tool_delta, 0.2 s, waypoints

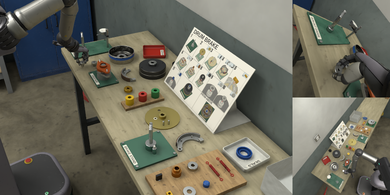R -334 864 1503, 0 100 0, 63 0 77, 20, tips 13 22 104, 20 55 105, 6 55 106, -8 37 47. Base. Camera 898, 0 59 81, 100 0 0

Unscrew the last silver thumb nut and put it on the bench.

R500500512499500502486t501512497i499494498m500492497r500500500 B500500500
